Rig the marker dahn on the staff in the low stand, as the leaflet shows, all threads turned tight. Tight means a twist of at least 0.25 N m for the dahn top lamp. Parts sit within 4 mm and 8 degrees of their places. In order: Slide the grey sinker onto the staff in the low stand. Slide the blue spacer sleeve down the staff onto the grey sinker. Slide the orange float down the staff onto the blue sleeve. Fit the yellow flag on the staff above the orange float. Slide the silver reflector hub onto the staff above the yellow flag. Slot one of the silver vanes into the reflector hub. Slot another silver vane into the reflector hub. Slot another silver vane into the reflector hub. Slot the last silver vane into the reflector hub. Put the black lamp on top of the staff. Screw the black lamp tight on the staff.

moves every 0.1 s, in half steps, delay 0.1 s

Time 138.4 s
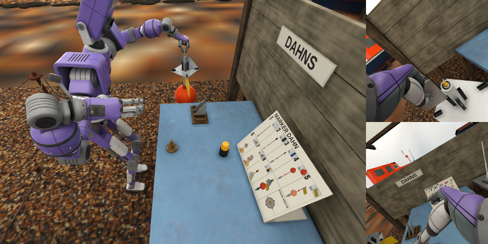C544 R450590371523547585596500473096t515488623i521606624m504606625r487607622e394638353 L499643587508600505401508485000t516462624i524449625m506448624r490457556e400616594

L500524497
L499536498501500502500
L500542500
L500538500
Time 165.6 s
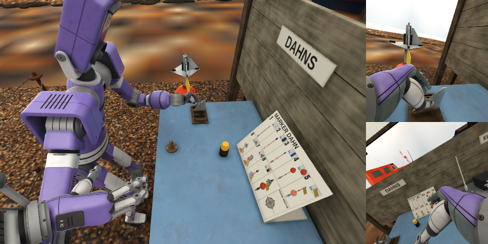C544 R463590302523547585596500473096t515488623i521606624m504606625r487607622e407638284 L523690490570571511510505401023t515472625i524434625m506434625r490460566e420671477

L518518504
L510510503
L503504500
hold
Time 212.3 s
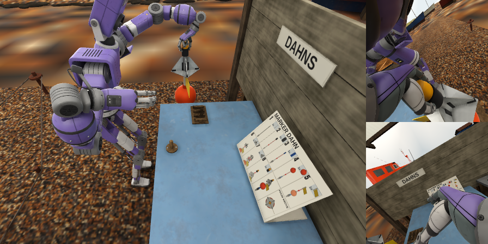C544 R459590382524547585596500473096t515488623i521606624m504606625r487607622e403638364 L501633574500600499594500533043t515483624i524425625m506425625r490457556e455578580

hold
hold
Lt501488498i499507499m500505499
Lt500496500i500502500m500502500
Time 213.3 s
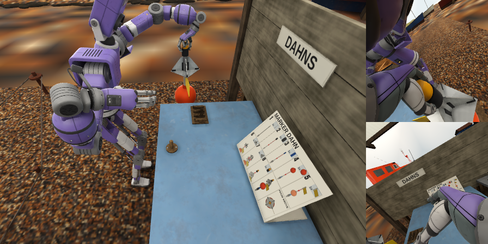C544 R459590383524547585596500473096t515488623i521606624m504606625r487607622e403638364 L501633574500600500594500533048t515485624i524422625m506422625r490457556e455578580

Lm500496500r500501505
Lm500499500r500501505
L500500500500494500500i499500500r500501505
L500500500500454500500r500501504
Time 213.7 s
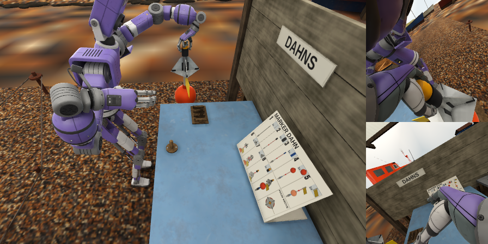C544 R459590383524547585596500473096t515488623i521606624m504606625r487607622e403638364 L501633574500600500594500533056t515489624i524418625m506417625r490458562e455579580

L501500502500412500500r500501503
L500500503500392500500
L500500503499388498500e430528567
L500500500497384500500
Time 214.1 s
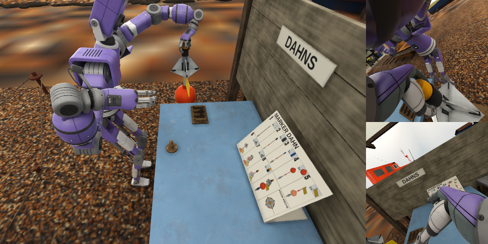C544 R459590383524547585596500473096t515488623i521606624m504606625r487607622e403638364 L501634574500600501566499575056t515489624i523418625m506417625r490460566e449581586

L501500502497384500500
L501498502499388498500
L498498501500386500500
L497498500499388498500
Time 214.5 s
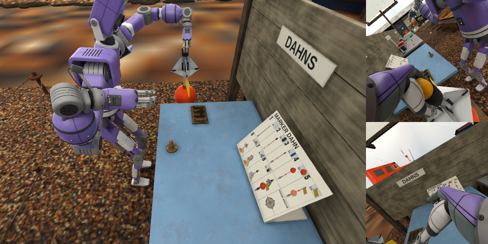C544 R459590383524547585596500473096t515488623i521606624m504606625r487607622e403638365 L501634574500600501479499598056t515489624i523418625m506417625r490460566e425587602

L500500500499386498500
L500498500499390498500
L499498498499398498500
L499500498499402498500
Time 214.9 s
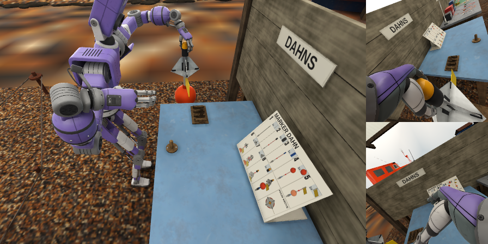C544 R459590383524547585596500473096t515488623i521606624m504606625r487607622e403638365 L501634575499600500420499560056t515489624i523418625m506417625r490460566e412593606

L500500500499400498500
L500500500500398500500
L500500500500392500500
L500498500500388500500
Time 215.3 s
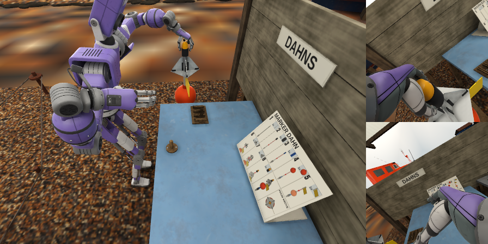C544 R459590383524547585596500473096t515488623i521606624m504606625r487607622e403638365 L500634574500600500401500483056t515489624i523418625m506417625r490460566e412593606

L500500500500386500500e578450474
L500500500500386500500
L501500502501384502500e597442453
L500500500501408502500
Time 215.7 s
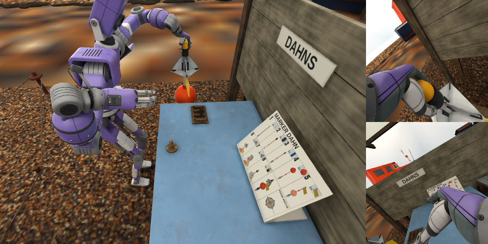C544 R459590383524547585596500473096t515488623i521606624m504606625r487607622e403638365 L501633574501600499445500416056t515489624i523418625m506417625r490460566e429582599

L500500500501450502500
hold
L498500501501498502500
Lt500495500i500505500m500505500
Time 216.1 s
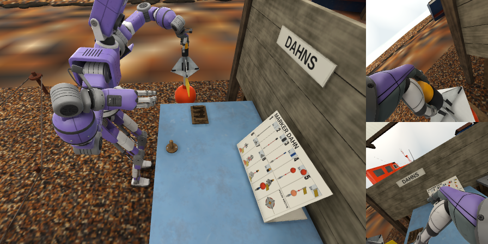C544 R459590383524547585596500473096t515488623i521606624m504606625r487607622e403638365 L501633574501600499475500403056t515489624i523418625m506417625r490460566e434580596

L502500499t500489500i500511500m500511500
Lt500488500i500512500m500512500
Lt501500500i500501500m500501500
Lt501495499i500500499m500499499r500500499
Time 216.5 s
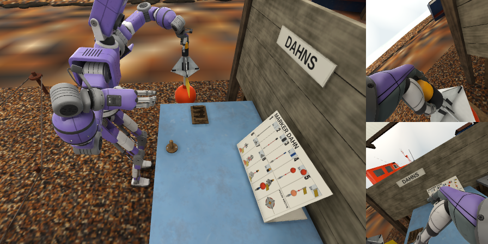C544 R459590382524547585596500473096t515488623i521606624m504606625r487607622e403638365 L501633574501600500475500403044t514484625i524425626m506426626r490460566e434580596

Lt501487498i499502499m500501498r500500497
L500500500t501484497i499505499m500505498
Lt501486498i499507499r500500497
L500500500500520500500t501485498i500510499m500509499r500500497e483498508
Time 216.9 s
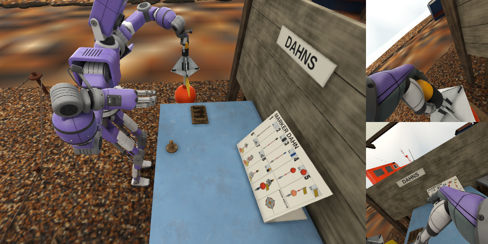C544 R459590383524547585596500473096t515488623i521606624m504606625r487607622e403638365 L501633574500600500475500403043t515482624i523424625m506424625r490460563e434580596

L501500502498562501500
L500500503498596501500r500500497
L500500503499610498500t500483497i499508499m500506498
L500500503499610498500r500499497
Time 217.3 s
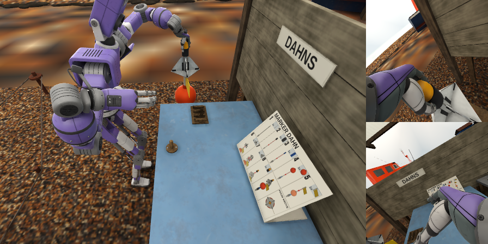C544 R459590382524547585596500473096t515488623i521606624m504606625r487607622e403638364 L501633574500600499432499426043t515484625i524426625m506426625r490460559e421587603

L500500500500612500500
L502500499502608499500
L501500502499606498500r500499499
L501500502499604498500
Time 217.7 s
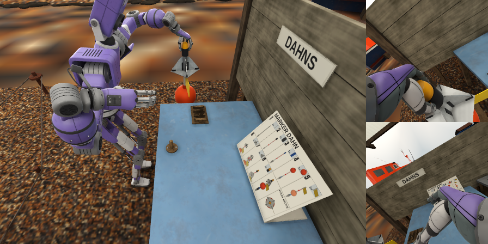C544 R459590382524547585596500473096t515488623i521606624m504606625r487607622e403638364 L501633574499600501400500497043t515483624i524425626m506426625r490459557e409595607

L501500502499602498500e510494500
L503500500499600498500r500499499
L503500500498604501500
L502500499498608501500
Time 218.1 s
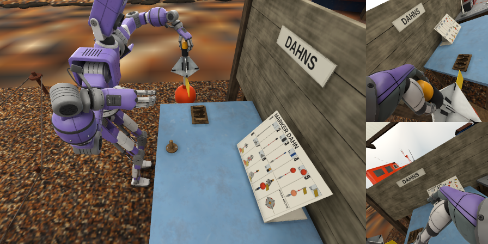C544 R459590383524547585596500473096t515488623i521606624m504606625r487607622e403638365 L501634574501600500424500564043t515483624i524425626m506426625r490457556e414593606

L502500499500614500500
L502500499500614500500e597474463
L500500497500612500500
L500500497500614500500
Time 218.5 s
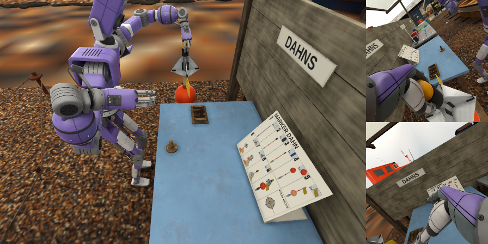C544 R459590383524547585596500473096t515488623i521606624m504606625r487607622e403638365 L501634574501600500494500600043t515483624i524425626m506426625r490457556e433588599

L500500497501612502500e596484438
L499500498501612502500
L499500498503606500500e564476442
L500500497503598500500e550456443
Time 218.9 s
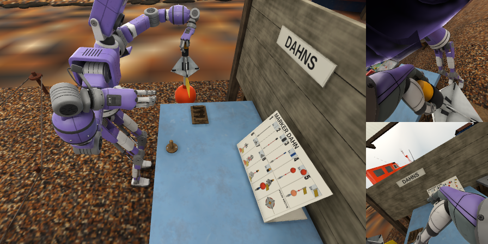C544 R459590383524547585596500473096t515488623i521606624m504606625r487607622e403638365 L501634574501600499561500579043t515483624i524425626m506426625r490457556e447586589

L500498500503568500500e529458458
L498498501501530502500
hold
hold
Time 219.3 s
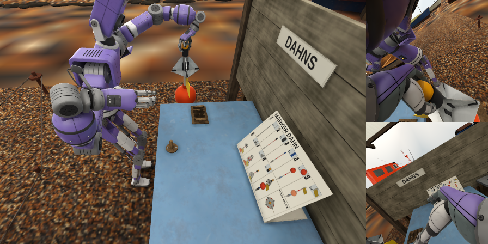C544 R459590382524547585596500473096t515488623i521606624m504606625r487607622e403638364 L501634574500600499591500541043t515483624i524425626m506426625r490457556e454580581

hold
Lt500485497
Lt500493499i500504499m500503499
Lt500501500i500499500m500499500
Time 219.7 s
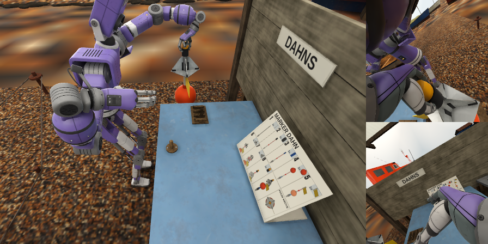C544 R459590383524547585596500473096t515488623i521606624m504606625r487607622e403638364 L501634574500600499591500541043t515483624i524425626m506426625r490457556e454580581

hold
Lt500501500i500498500m500498500
Lt500502500i500498500m500498500
Lt500503500i500497500m500497500
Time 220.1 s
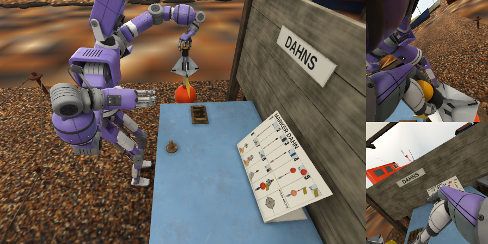C544 R459590383524547585596500473096t515488623i521606624m504606625r487607622e403638364 L501633574500600499591500541047t515485624i524423626m506423625r490457556e454580581

Lt500504500i500495500m500494500r500502504
Lm500494500r500503506
Lm500497500r500503507
Lr500501506
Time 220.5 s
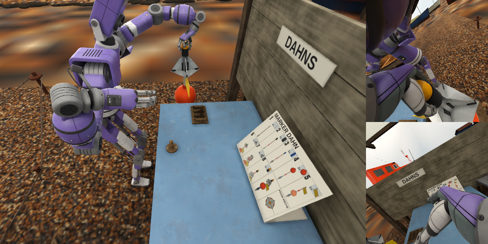C544 R459590383524547585596500473096t515488623i521606624m504606625r487607622e403638364 L501633574500600499591500541056t515489624i524418626m506417625r490460560e454580581

L500502500500472500500m500501500
L502502499500430500500
L501502502500402500500r500500502
L500500503500394500500r500500501
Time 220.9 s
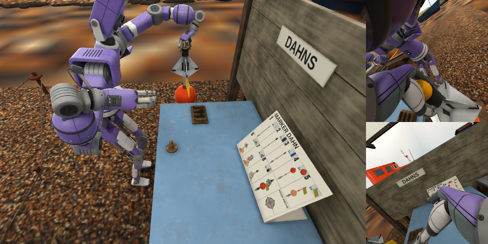C544 R459590382524547585596500473096t515488623i521606624m504606625r487607622e403638364 L501634574500600500573500568057t515489624i524417626m506417625r490460565e449582587

L500498503500392500500e422522563
L500498500497390500500
L501498502497390500500
L500498503499392498500
